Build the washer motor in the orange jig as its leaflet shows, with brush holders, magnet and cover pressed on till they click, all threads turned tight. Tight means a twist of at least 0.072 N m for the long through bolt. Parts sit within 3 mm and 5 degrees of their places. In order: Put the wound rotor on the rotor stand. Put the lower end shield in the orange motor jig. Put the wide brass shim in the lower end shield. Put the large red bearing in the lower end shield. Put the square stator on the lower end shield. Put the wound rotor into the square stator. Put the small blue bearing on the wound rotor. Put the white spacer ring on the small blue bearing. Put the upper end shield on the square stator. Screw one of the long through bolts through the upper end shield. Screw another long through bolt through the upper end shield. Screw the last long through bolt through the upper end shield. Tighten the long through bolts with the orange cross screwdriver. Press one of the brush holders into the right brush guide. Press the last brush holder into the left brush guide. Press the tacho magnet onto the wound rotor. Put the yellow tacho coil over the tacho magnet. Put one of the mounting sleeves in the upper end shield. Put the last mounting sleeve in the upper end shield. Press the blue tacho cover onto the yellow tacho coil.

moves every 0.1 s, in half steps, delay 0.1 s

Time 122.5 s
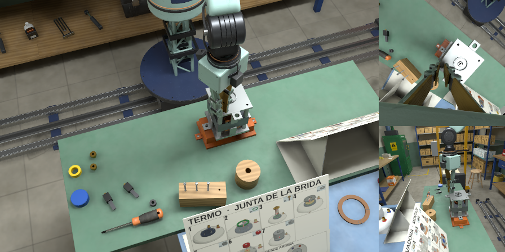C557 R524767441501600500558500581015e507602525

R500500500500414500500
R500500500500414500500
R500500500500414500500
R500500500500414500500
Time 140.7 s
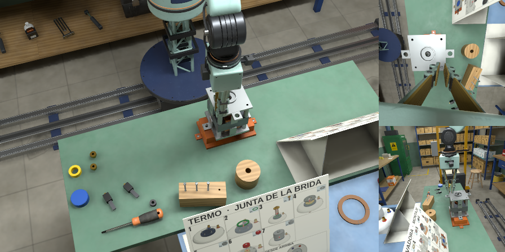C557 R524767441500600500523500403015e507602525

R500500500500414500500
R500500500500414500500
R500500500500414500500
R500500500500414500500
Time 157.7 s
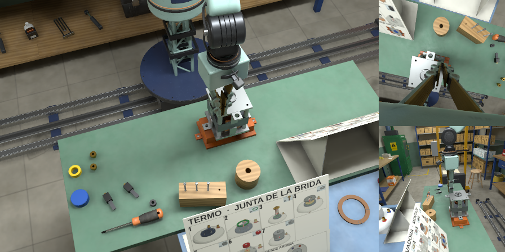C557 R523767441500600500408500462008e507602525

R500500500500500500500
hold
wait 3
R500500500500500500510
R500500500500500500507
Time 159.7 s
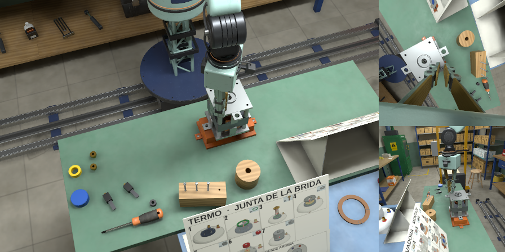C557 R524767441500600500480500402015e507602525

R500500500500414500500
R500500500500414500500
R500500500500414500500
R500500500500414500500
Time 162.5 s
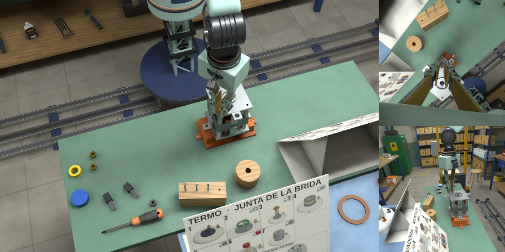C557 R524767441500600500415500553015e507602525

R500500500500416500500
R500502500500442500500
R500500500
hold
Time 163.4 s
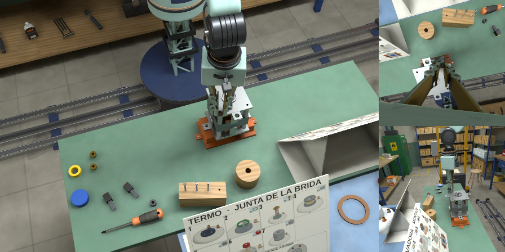C557 R523767441500600500400500506008e507602525

hold
hold
R502500500500514500500
R502500500500544500500
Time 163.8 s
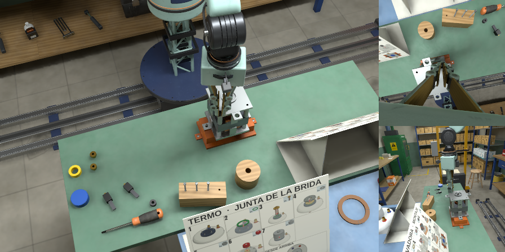C557 R523767441500600500400500509008e507602525

R502500500500572500500
R502500500500586500500
R502500500500588500500
R502500500500588500500
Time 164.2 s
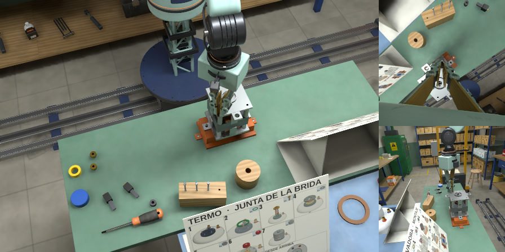C557 R523767441500600501416500554008e507602525

R500500500500588500500
R500500500500588500500
R502500500500588500500
R502500500500586500500
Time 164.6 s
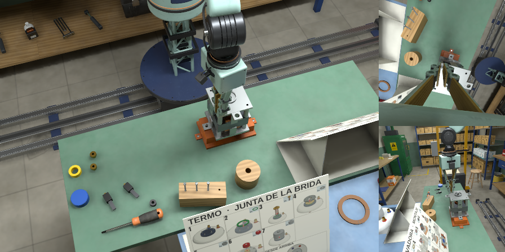C557 R523767441500600500471500596008e507602525

R502500500500586500500
R500500500500586500500
R500500500500586500500
R500500500500586500500
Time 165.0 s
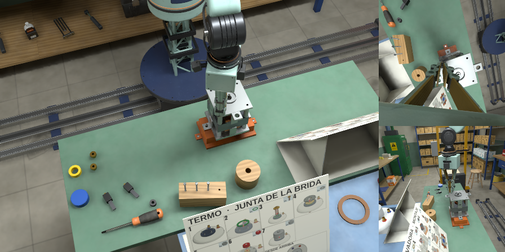C557 R523767441500600500525500597008e507602525

R502500500500586500500
R502500500500586500500
R502500500500586500500
R500500500500586500500
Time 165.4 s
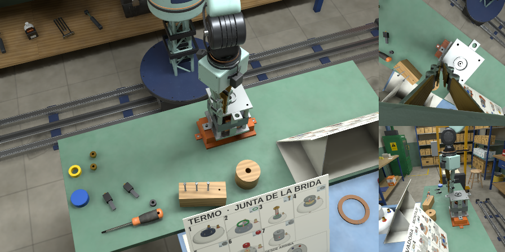C557 R523767440500600500577500564008e507602525

R500500500500586500500
R500500500500586500500
R502500500500586500500
R502500500498586500500
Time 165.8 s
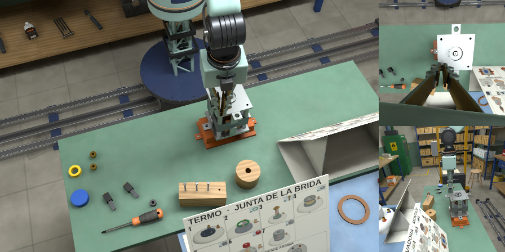C557 R523767440500600500600500507008e507602525

R502500500498586500500
R502498500500586500500
R502500500502586498500
R502500500500586498500
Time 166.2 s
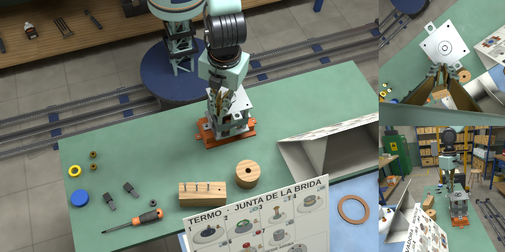C557 R523767440499600500585501448008e507602525

R502498500498586500500
R502498500500586500500
R502500500500586500500
R502500500500588498500
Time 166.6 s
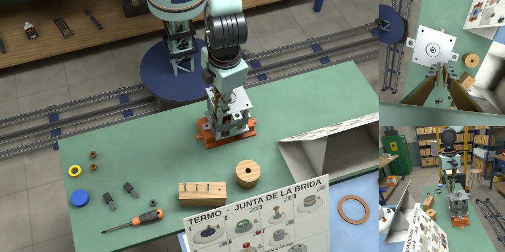C557 R523767441499600500539501408008e507602525

R502500500498588498500
R500500500500586500500
R500500500500586500500
R500500500500586500500
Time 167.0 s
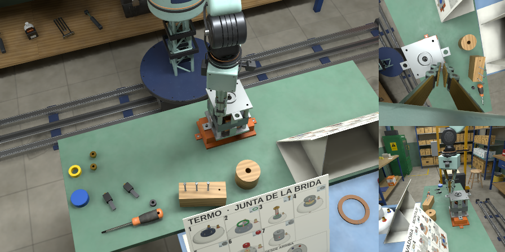C557 R524767441500600500478500402008e507602525

R500500500500586500500
R500500502500586500500
R500500502500586500500
R500500502500586500500
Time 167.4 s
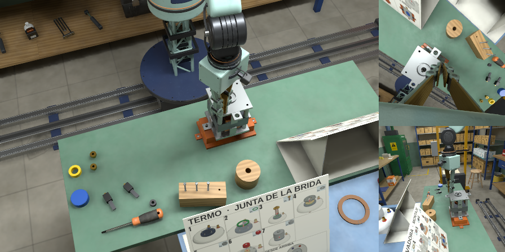C557 R524767440500600500420500440008e507602525

R500500502500558500500
R500500500502526500500
hold
hold
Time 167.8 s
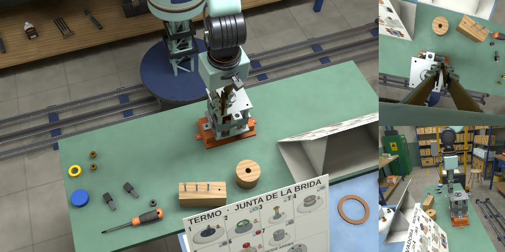C557 R523767440500600501407500463008e507602525

R502500500500500500510
R502500500500500500507
hold
hold
R500500500500496500500
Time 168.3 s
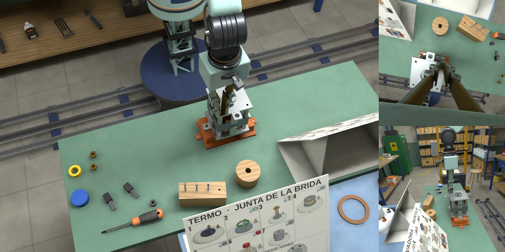C557 R524767441500600500407500463015e507602525

R500500500500472500500
R500500500500440500500
R500500500500420500500
R500500500500414500500
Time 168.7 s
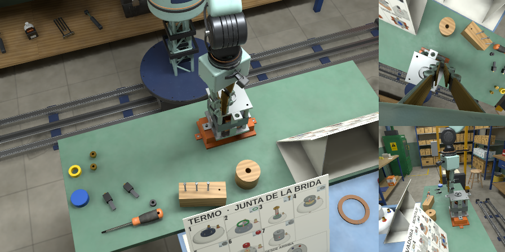C557 R524767441499600500426500433015e507602525

R500500500500414500500
R500500500500436500500
R500500500500470500500
hold
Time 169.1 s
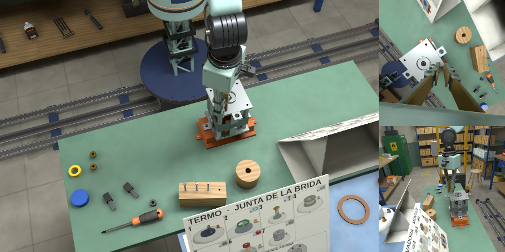C557 R524767441499600500462500408015e507602525

R498500500500500500500
hold
R500500500500500500485
hold
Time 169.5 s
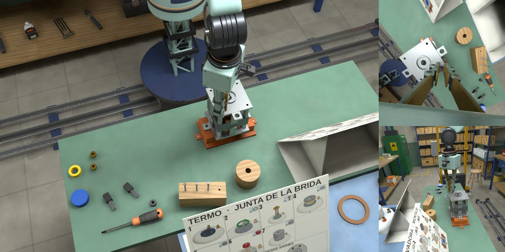C557 R523767441499600500462500407015e507602525

hold
hold
hold
hold
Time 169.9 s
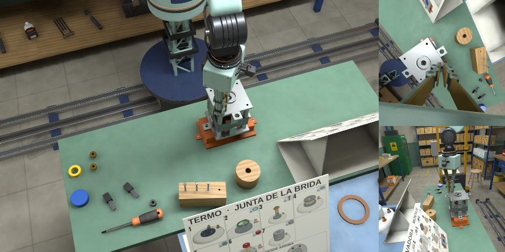C557 R524767440499600500462500407008e507602525

hold
R500500500500522500500
R500500500500556498500
R500500500500578498500
R500500500500584500500
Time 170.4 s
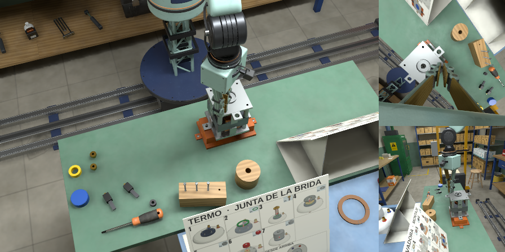C557 R524767440500600500441500420008e507602525

R500500502500586500500
R500500502500570500500
R500500502500538500500
hold
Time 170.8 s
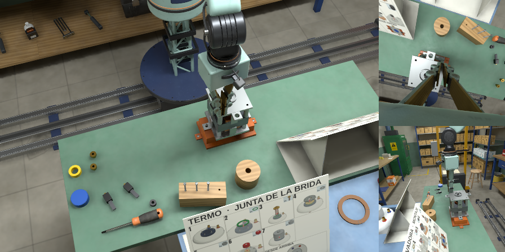C557 R523767440500600500408500461008e507602525

hold
R500500500500500500515
hold
hold
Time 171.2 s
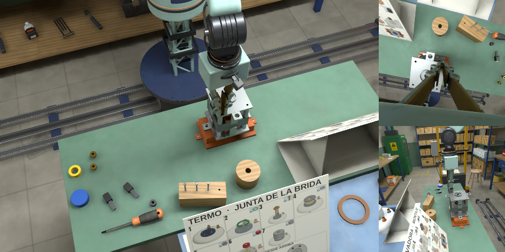C557 R524767440500600500407500463014e507602525

hold
R502500500
R500486500
R500470498500496500500
R497460488500488500500
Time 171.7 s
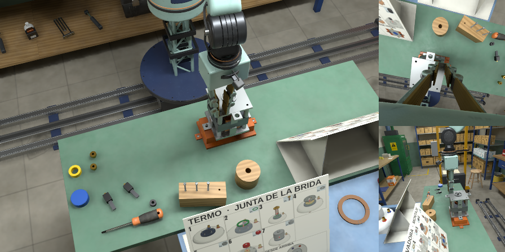C557 R524765440500600500407500463023e507601527

R495464476500478500500
R494480466502468500500
R491492463502462500500
R491504459500460500500
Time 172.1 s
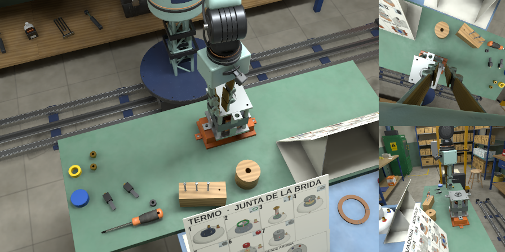C557 R523759436500600500415500447023e506602525

R491508459500460500500
R493510459498460500500
R493514459498458500500
R491516461498460500500
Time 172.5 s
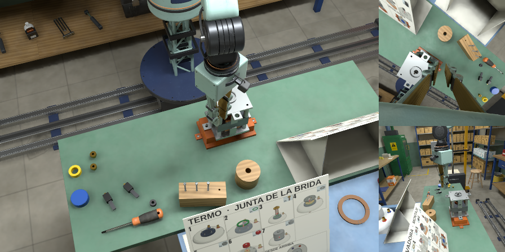C557 R521760428500600501432501427023e505606521

R491518459498460500500
R491520457498460500500
R491518459498460500500
R489520459498460498500
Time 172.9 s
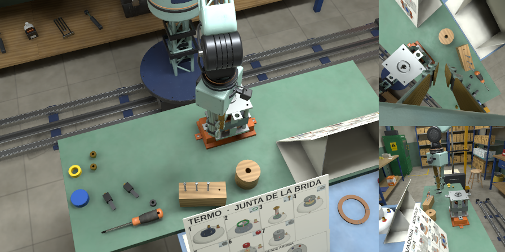C557 R519764419499600501459501409023e504615514

R489520461498460498500
R491520459498460500500
R493520459498460500500
R493522459498460500500
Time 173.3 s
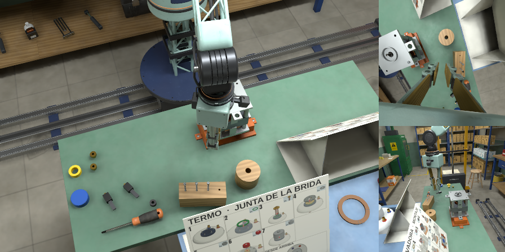C557 R517767411500600501484501401023e503621510

R491520459496460500500
R491518459496460500500
R491520459498460500500
R491520459498460498500
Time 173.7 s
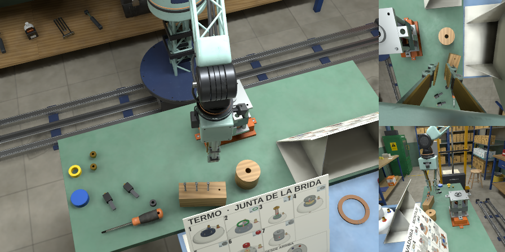C557 R516771403499600501513501401023e503629504

R491520459498460498500
R491520461498462500500
R491520461498464500500
R494518467498468500500
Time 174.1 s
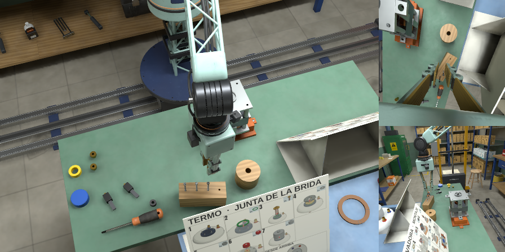C557 R514775394500600501541501409023e501639499

R493512473496474500500
R498508480496482500500
R499508488498488500500
R499504494498494500500
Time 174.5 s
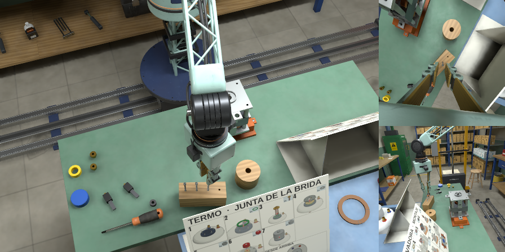C557 R513778388500600501558501418023e501646495

hold
hold
hold
R500512500
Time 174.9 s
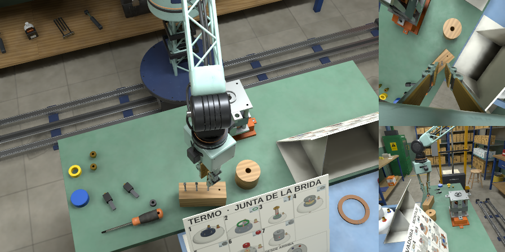C557 R513779388500600500560500420023e501646495

R500522500
R500536498
R500538498
R500530498
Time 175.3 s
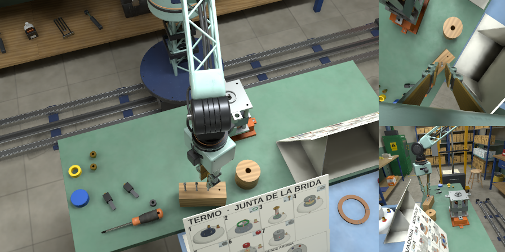C557 R513783388499600500560500420023e501649494

R500522500
hold
R500504502
hold
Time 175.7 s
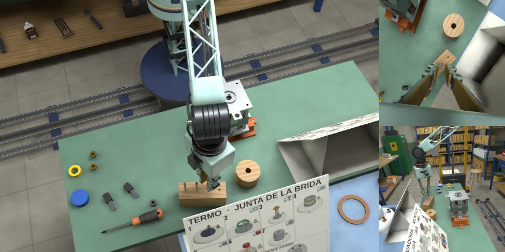C557 R513788388499600500560500420023e501651493

hold
R500500498500500498477
hold
R500500500
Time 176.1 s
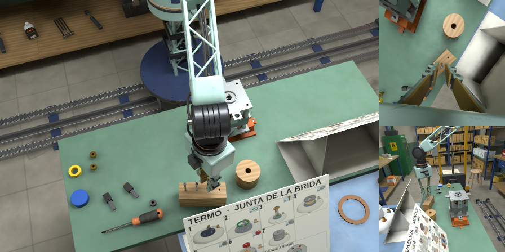C557 R513788388500600500560500420023e501651493

hold
hold
hold
R500498500
R500484500
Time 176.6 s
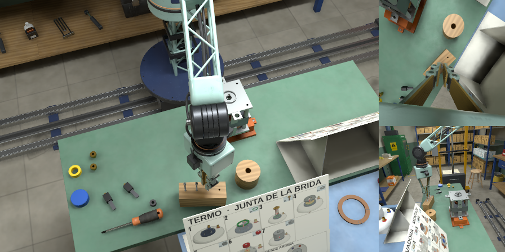C557 R513788388500600500560500420008e501651493

R500466500
R500446500
R500436500
R500430500
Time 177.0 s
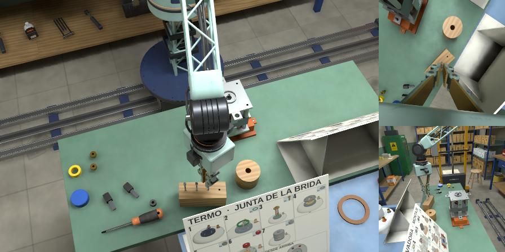C557 R513782388500600499560499420008e501647495

R500428502502498502500
R501430510502490502500
R502430520502482500500
R502438532502474500500
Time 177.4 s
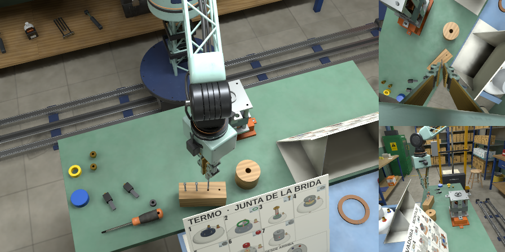C557 R513765389500600499563500423008e500637500

R501448538502466500500
R503460542502462500500
R503466544502460500500
R503468542502462502500
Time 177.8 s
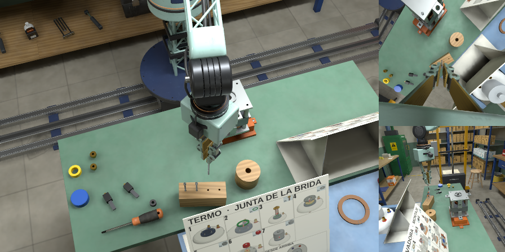C557 R513756396500600499578499437008e500627505

R501470542502462502500
R501474542504462501500
R501476544504460500500
R503478544504462500500
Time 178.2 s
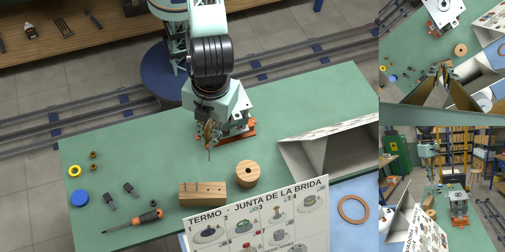C557 R514750404500600499592500462008e500617512

R503478544502462500500
R503478542502462500500
R501480544502460502500
R501480542502462502500
